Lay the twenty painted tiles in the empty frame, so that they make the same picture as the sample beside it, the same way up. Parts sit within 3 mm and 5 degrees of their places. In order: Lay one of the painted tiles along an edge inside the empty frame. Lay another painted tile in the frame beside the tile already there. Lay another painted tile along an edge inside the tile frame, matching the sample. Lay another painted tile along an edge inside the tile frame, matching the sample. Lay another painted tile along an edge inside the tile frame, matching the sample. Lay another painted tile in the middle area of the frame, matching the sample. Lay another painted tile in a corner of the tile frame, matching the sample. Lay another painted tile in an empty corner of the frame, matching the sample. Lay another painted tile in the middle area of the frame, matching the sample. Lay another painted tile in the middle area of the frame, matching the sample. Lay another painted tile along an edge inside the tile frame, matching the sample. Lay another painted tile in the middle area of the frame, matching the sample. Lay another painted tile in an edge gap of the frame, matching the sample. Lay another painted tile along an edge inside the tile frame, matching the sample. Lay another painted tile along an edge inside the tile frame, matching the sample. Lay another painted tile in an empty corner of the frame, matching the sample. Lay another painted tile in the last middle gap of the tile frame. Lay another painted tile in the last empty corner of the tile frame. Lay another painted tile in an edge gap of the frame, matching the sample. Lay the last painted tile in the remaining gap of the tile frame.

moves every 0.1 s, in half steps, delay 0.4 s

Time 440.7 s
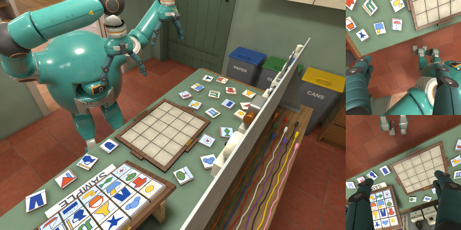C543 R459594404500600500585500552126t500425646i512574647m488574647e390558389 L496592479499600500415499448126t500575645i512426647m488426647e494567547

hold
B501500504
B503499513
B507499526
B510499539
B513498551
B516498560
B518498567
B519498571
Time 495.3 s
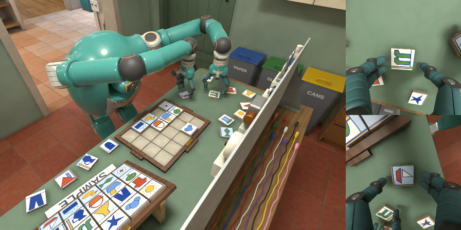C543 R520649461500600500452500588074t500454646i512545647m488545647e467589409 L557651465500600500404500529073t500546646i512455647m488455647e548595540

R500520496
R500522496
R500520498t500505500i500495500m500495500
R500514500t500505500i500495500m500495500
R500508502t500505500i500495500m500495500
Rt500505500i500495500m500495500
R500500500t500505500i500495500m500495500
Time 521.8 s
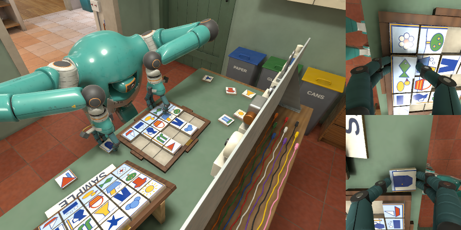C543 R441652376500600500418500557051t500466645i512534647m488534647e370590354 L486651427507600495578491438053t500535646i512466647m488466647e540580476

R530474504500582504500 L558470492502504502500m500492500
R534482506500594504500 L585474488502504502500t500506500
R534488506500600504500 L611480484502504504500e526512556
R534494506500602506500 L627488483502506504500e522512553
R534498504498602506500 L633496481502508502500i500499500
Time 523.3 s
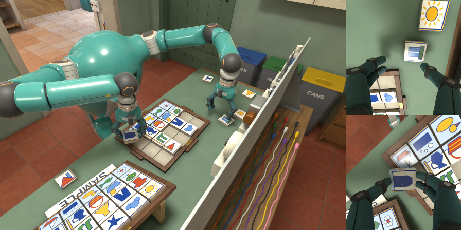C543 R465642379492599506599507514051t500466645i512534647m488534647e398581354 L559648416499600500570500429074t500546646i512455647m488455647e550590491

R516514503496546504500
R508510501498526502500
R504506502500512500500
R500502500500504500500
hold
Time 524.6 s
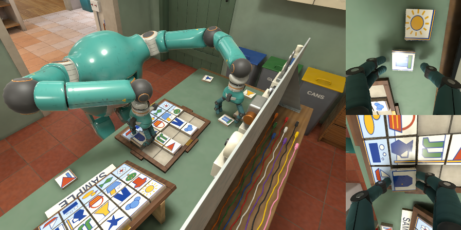C543 R472647381490599508580513441051t500466645i512533647m488534647e407580356 L564651415500600500569500428074t500546646i512455647m488455647e550592489

R500512500 L500514500t500495500i500505500m500505500
R500506500 L502506500t500495500i500505500m500505500
L500502500t500495500i500505500m500505500
Lt500495500i500505500m500505500
R500500500 L500500500t500495500i500505500m500505500
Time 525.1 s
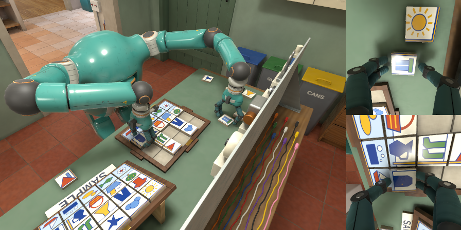C543 R472650381490599508579513440051t500466645i512534647m488534647e408581355 L564655416500600500569500427061t500540646i512461647m488461647e550594490

Lt500498500i500501500m500501500
Lt500495499i500503499m500503499
Lt500491498i500506499m500506499
Rt500506499i500495499m500495499 L500498500t500492498
Rt500502500i500498500m500498500 L500488500t500491498i500507499m500507499
Rt500499500i500501500m500501500 L498476498500502500500
R500496500t500498500i500502500m500502500 L490466495500510500500t500492499
R500490500t500497500i500504500m500504500 L479460489500522500500
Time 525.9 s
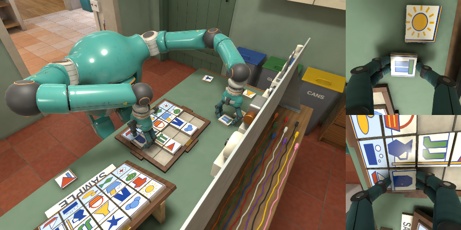C543 R472651381490599508579513440051t500466645i512534647m488534647e408581355 L564656416500600500569500427051t500534646i512466647m488466647e550594490

R500484500t500496500i500505500m500505500 L460460479502542502500
R498480500t500490500i500510500m500510500 L442462468502560502500
R487466493498508500500t500492500i500508500m500508500 L425472459500578504500
R475454482496520500500 L414480452500590504500
R454454469494536500500e442476502 L410488450500594504500
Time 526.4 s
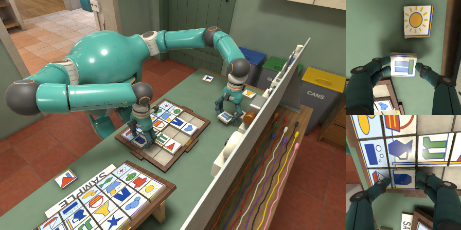C543 R472649381490599508579513440057t500463646i512536647m488536647e407581355 L561648414500600500559500419051t500534646i512466647m488466647e549591488

R433460455494552500500e418478502 L410492450500594506500
R414466442492566501500 L412496450498594506500
R401476433490576501500 L412498450496594506500
R397492429490582501500 L410502450498596506500
R397504429492582501500 L410500450496594506500
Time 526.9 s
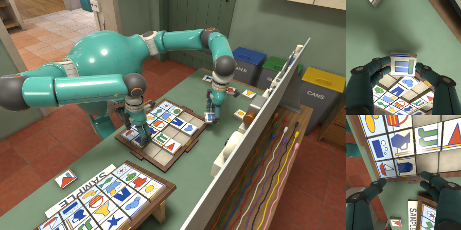C543 R465639376492599507565510425073t500454646i512545647m488545647e394576356 L539642402497600502484502401051t500534646i512466647m488466647e543590474

R397516429492582499500 L410502450497594508500
R397524431492580499500 L412504450497594508500e446506440
R401534435494576498500 L410508450495594508500e440504440
R412540442496568498500 L412510450495594508500
R433542455496554498500 L419516454495590508500
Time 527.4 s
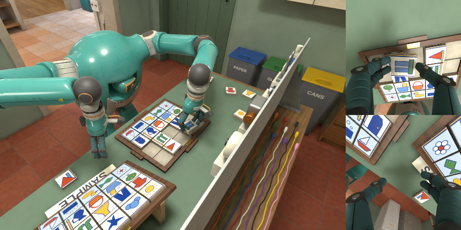C543 R438636357496600504497504400073t500454646i512545647m488545647e362582359 L514642388494600504413497451051t500534646i512466647m488466647e532593457

R454538467496538498500 L425518457495580508500
R473528482498522500500 L442520468495562508500
R489516493 L458518479496544506500
R498506498500502500500 L479514487496526502500
L491506493498512500500
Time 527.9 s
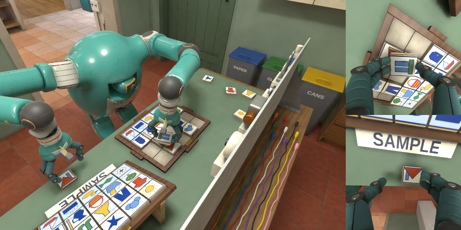C543 R415646342500600501439500421073t500454646i512545647m488545647e344590367 L490645375491599507407489534051t500534646i512466647m488466647e513596442

L498502498
hold
hold
hold
hold
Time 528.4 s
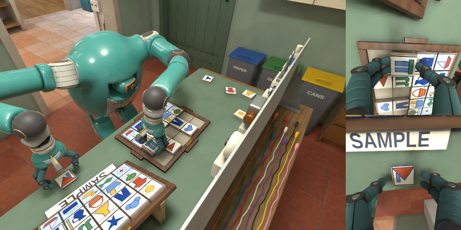C543 R412649340500600500434500425073t500454646i512545647m488545647e343591367 L482648371490599508421487560051t500534646i512466647m488466647e508598439

R502510500t500505500i500495500m500495500 L500504504
R504520502 L498510506
R504522502i500495500 L500514504
R502520500t500505500i500495500m500495500 L500516502
R500514498t500505500i500495500m500495500 L500512500
R498508500t500505500i500495500m500495500 L500508500
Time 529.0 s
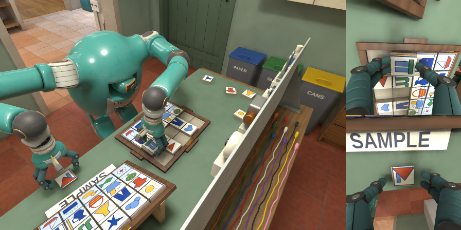C543 R412651340500600500434500425070t500456646i512543647m488543647e343591367 L482649371490599508421487560051t500534646i512466647m488466647e509598439

R500502500t500505500i500495500m500495500
Rt500505500i500495500m500495500
Rt500505500i500495500m500495500
Rt500502500i500499500m500499500
Rt500505499i500497499m500496499
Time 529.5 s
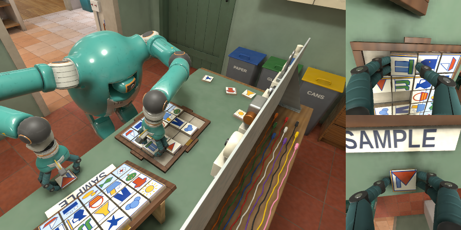C543 R413654340500600500434500425056t500463646i512536647m488536647e343591367 L482652372490599508421487560051t500534646i512466647m488466647e509600439

Rt500509498i500494499m500494499
R500498500 Lt500494499i500505499m500505499
R500486500t500509498i500493499m500493499 Lt500498500i500502500m500502500
R500472502500498500500 Lt500501500i500499500m500499500
R509460507500488500500 L498492500t500502500i500498500m500498500
R519452515500476500500 L500482502t500503500i500496500m500496500
R536450528500456500500 L511474509500496500500t500504500i500495500m500495500
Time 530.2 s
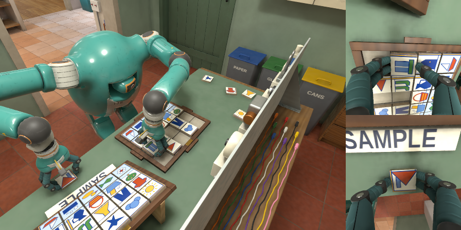C543 R413654340500600500434500425051t500466646i512534647m488534647e343591367 L482652372490599508421487560051t500534646i512466647m488466647e509600439

R551452539502436498500 L525470520500490500500t500510500i500491500m500491500
R567458547502416498500 L549468537500484498500
R578466551502402498500e560466476 L570472553502476496500
R584476548502398498500 L589480570502470496500
R587480542502398496500 L602486581502464496500
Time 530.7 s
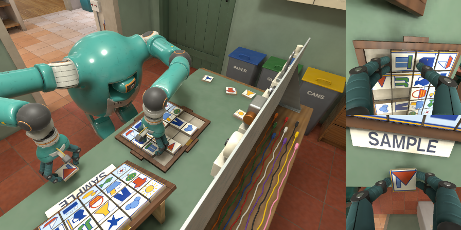C543 R418642345500600500455500411051t500466646i512534647m488534647e348588364 L484648373490599507420488559060t500539646i512462647m488462647e512597441

R587490538502398496500 L608492585502462496500
R587494534502398494500 L606494585504462496500
R588496528500398494500e583480486 L606498583504462496500
R590500522500398494500e588484490 L606500583502462496500
R593504518500396494500e590494492 L606500585502464496500
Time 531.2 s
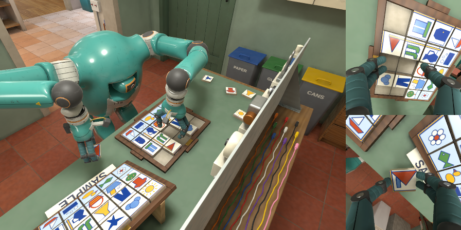C543 R440635357502600503544502410051t500466646i512534647m488534647e367580358 L506642390492600505407491535074t500546646i512456647m488456647e535594461

R593512512500396494500e590504494 L606502583502464496500
R595518505499398492500 L606500581500462496500
R594524501497400490500 L606500583500462496500e520494591
R590530498497404492500 L606498583502464496500e512490583
R584534494497412492500 L606500583502462496500
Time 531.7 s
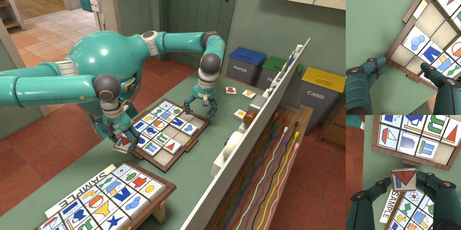C543 R465635364503600505599498487051t500466646i512534647m488534647e392577355 L536642413494600504400494500074t500546646i512456647m488456647e550594488

R566538493499432492500 L606504583500462496500
R546536495498452494500 L606506583500462496500
R526524496498472496500 L606510583500462496500
R510512497500486498500 L604516583500464496500
R502504498 L600520577498466496500
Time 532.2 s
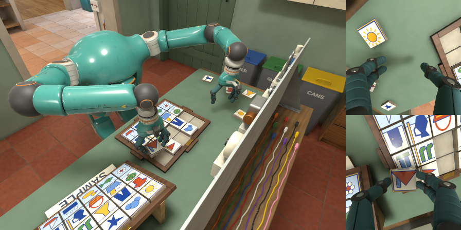C543 R490643364504600507573492568051t500466646i512534647m488534647e414585355 L565642436496600502407497464074t500546646i512456647m488456647e553593510

L589524570498468496500
L570526555500474496500
L549522537500482498500
L527516520500490498500
R500500500 L511510509
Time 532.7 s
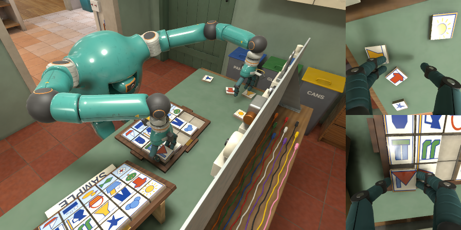C543 R495647363505600507559491580051t500466646i512534647m488534647e417588356 L594646458498600500424499435074t500546646i512456647m488456647e553596521

L504504504
hold
hold
hold
hold
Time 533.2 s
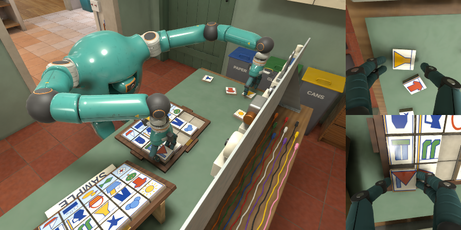C543 R495647363505600507559491580051t500466646i512534647m488534647e417588356 L603651466500600500433500426074t500546646i512456647m488456647e553598522

R496502500 L500508494t500495500i500505500m500505500
R492506501500502500500 L501518490500502500500e503500488
R494510500e496494500 L501522492i500505500m500505500
R498512500e498498500 L502518496t500496500i500505500m500505500
R500508500 L500516502t500495500i500505500m500505500
R500506500 L500508502i500505500m500505500
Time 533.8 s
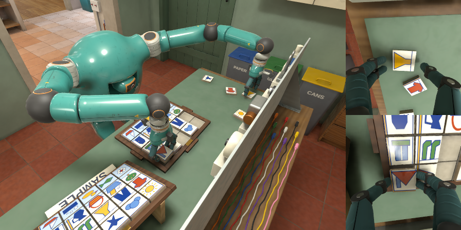C543 R494648363505600507560491580051t500466646i512534647m488534647e416588355 L603653465500600500432500427068t500543646i512459647m488459647e553598521

L500502500t500495500i500505500m500505500
R500500500 Lt500495500i500505500m500505500
Lt500495500i500505500m500505500
Lt500499500i500501500m500501500
Lt500495499i500503499m500503499
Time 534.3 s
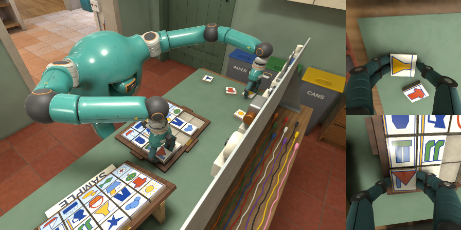C543 R494650363505600507560491579051t500466646i512534647m488534647e416588355 L604656464500600500432500427055t500537646i512465647m488465647e554599521

Lt500492498i500506499m500506499
R500500500t500506499i500495499m500495499 L500498500t500491498
Rt500502500i500498500m500498500 L500490500t500491498i500507499m500507499
Rt500499500i500501500m500501500 L498478498
R500496500t500498500i500502500m500502500 L489464493500496500500
R500490500t500497500i500504500m500504500 L477458486500488502500
R500484500t500496500i500505500m500505500 L456458471502478502500
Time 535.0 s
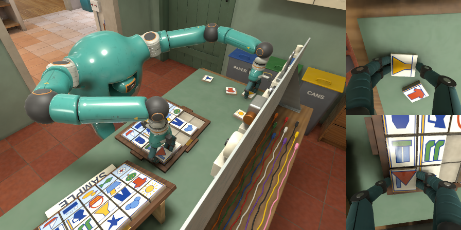C543 R494650363505600507560491580051t500466646i512534647m488534647e416588355 L604655464500600500432500427051t500535645i512467647m488467647e553599521

R496480500t500490500i500509500m500509500 L435464456502470502500
R486468507498500500500 L416472444502462502500
R471456516 L403480437504456504500
R444454526498500502500 L399486433504454504500e498484472
R420458530498500502500 L399492433504452502500
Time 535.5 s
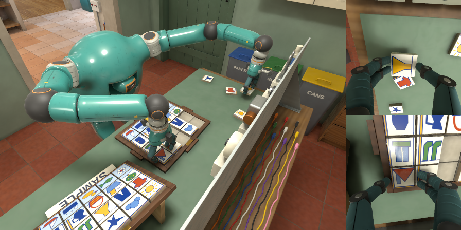C543 R493647363505600507560491580063t500460646i512540647m488540647e416587355 L594645458499600501444500417051t500534645i512467647m488467647e553595520

R398466527496500502500 L399496431504452502500
R383480516496500504500e393484495 L399500431502452502500
R378494498496500504500e386494500 L399500433502452502500
R378506482496500506500e386506504 L399500433504452502500
R387512466e392516509 L399500431504452502500
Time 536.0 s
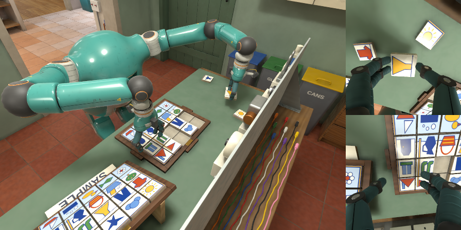C543 R476636369504600504560494580074t500454646i512544647m488545647e400581354 L567641440497600503483503401051t500534645i512467647m488467647e553592511

R403516455498500504500e403518515 L399500431504452502500
R423518457 L401502433506452502500
R447516466498500502500 L401504433506452502500e472490420
R470512478498500502500 L401510433504452502500e466490416
R487508489 L401512433504452500500e460492417
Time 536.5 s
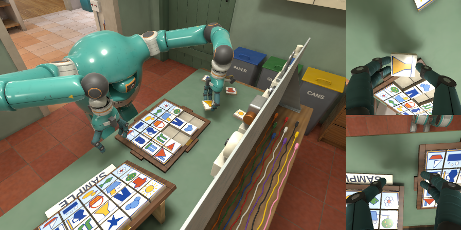C543 R445638364501600501560498580074t500454646i512544647m488545647e370583356 L539642421494600505527506404051t500534645i512467647m488467647e550590493

L405516436506454500500e456498421
R500500498 L416516442504460500500e457500431
L435520454504468500500
L454516469502478500500
L475514484500488502500
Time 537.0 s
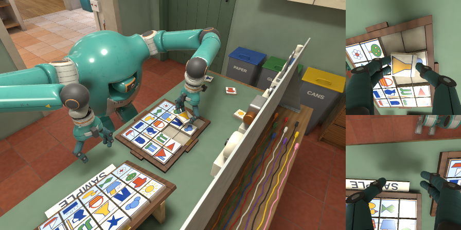C543 R437640358500600500560500580074t500454646i512544647m488545647e362585358 L511644403491599507566511426051t500534645i512467647m488467647e540588471

L489506493500494502500
L496502498
hold
hold
L502500500
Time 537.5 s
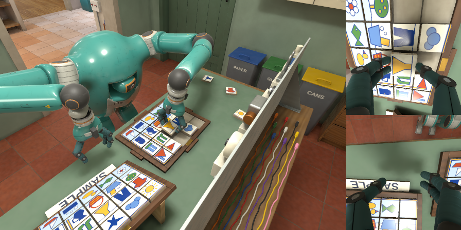C543 R437640358500600500560500580074t500454646i512544647m488545647e362585358 L500648396490599508578513439051t500534645i512467647m488467647e534589461

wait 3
L502504500
L504508500
L502514500
L500516500
L500514500
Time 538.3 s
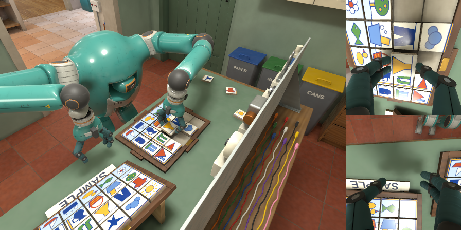C543 R437640358500600500560500580074t500454646i512544647m488545647e362585358 L500649396490599508578513439051t500534645i512467647m488467647e534590461

L500508500
hold
hold
L500500500500498500500t500494499i500505499m500506499
L500496500t500498500i500502500m500502500
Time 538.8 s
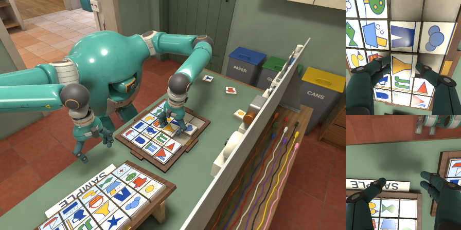C543 R437640358500600500560500580074t500454646i512544647m488545647e362585358 L501652396490599508578513439051t500534645i512467647m488467647e535592461

L500490500t500501500i500499500m500499500
L502484500t500502500i500498500m500498500
L512476505500494498500t500503500i500496500m500496500
L527470510500486498500t500504500i500495500m500495500
L552470520502474496500t500509500i500490500m500490500
L576474527502462494500
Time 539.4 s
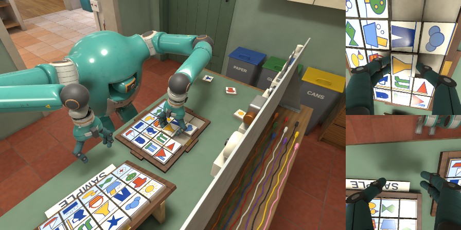C543 R437640358500600500560500580074t500454646i512544647m488545647e362585358 L501651396489599508579513440053t500536646i512466647m488466647e535591461

L599480535502450494500
L613484540501444492500
L619490542501440492500
L617496542502440494500
L617502542502440494500e520496553
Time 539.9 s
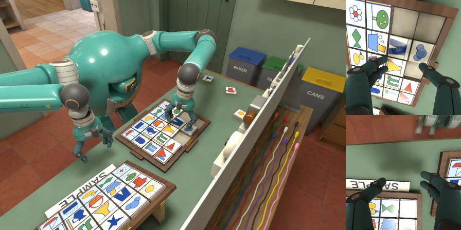C543 R437640358500600500560500580074t500454646i512544647m488545647e362585358 L514644400491599506591510460071t500545646i512456647m488456647e540586471

L619506542499440492500
L619510542499440492500
L617516542500440494500
L611522540498444496500
L601524535498450494500
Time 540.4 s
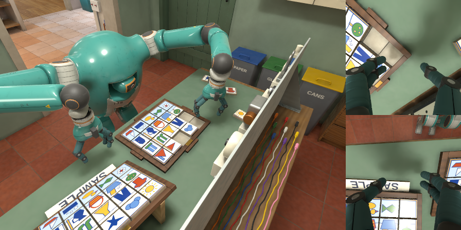C543 R437640358500600500560500580074t500454646i512544647m488545647e362585358 L547642412495600503599504516074t500546646i512455647m488455647e547586486

L578526527500460494500
L553524518500472496500
L531516510500484498500
L514508503
L504504500500498500500
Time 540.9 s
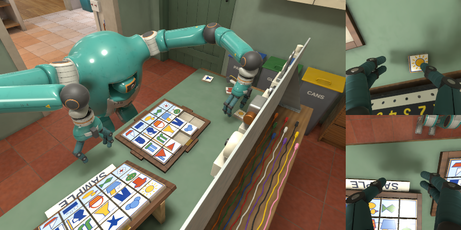C543 R437640358500600500560500580074t500454646i512544647m488545647e362585358 L577647422499600501577500563074t500546646i512455647m488455647e550590492

hold
hold
hold
hold
L496508500498502500500t500495500i500505500m500505500
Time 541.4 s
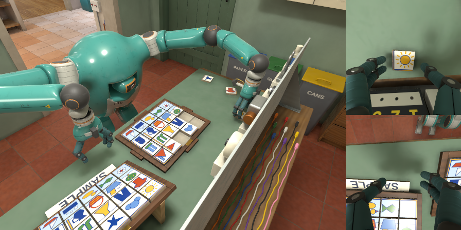C543 R437640358500600500560500580074t500454646i512544647m488545647e362585358 L583651424500600500570500571074t500546646i512455647m488455647e550592492

L496516500
L498520502500502500500t500495500
L500520502t500495500i500505500m500505500
L500514500t500495500i500505500m500505500
L500506500t500495500i500505500m500505500
L500502500t500495500i500505500m500505500
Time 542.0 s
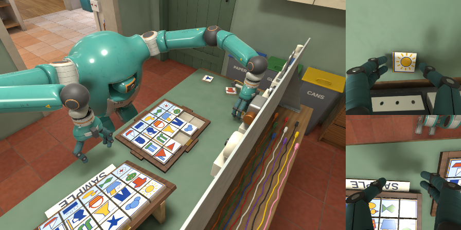C543 R437640358500600500560500580074t500454646i512544647m488545647e362585358 L582653424500600500571500571066t500542646i512459647m488459647e551592493

L500502500t500495500i500505500m500505500
Lt500495500i500505500m500505500
Lt500498500i500501500m500501500
Lt500495499i500503499m500503499
L500498500t500491498i500506499m500506499
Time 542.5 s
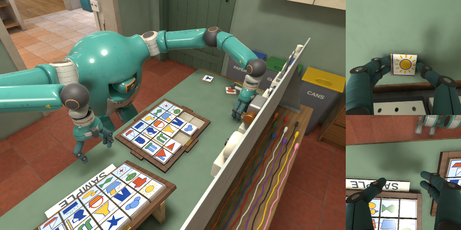C543 R437640358500600500560500580074t500454646i512544647m488545647e362585358 L582656424500600500571500570052t500535646i512466647m488466647e551594493

L500490500
L498478500500502500500i500507499m500507499
L496464498500510500500
L492458497500522500500
L482458495500542498500
L474464494500562498500e496480504
L467472492500580500500e496484504
